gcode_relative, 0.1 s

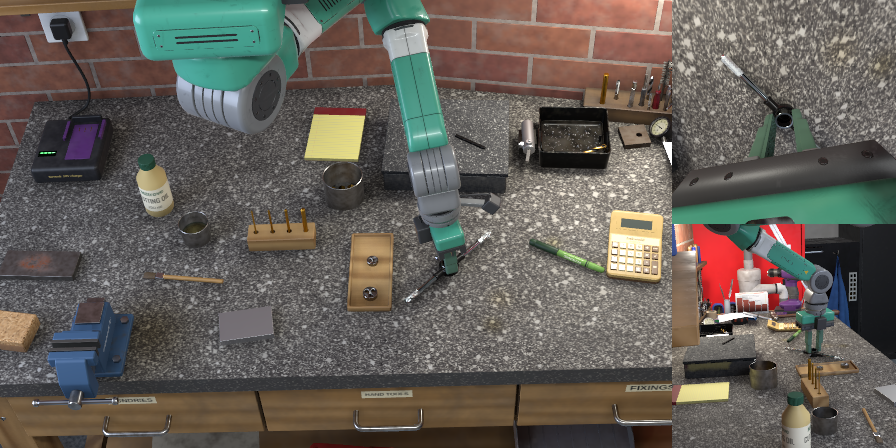R 302 43 27, 10 3 -99, 23 -97 -1, 24. Base. Camera 248 -1108 1372, -8 68 -73, 100 3 -8

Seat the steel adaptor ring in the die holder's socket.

G91 G1 X0.6 Y0.3 Z-0.7 A-0.3 B1.4 C0.0 S6.9
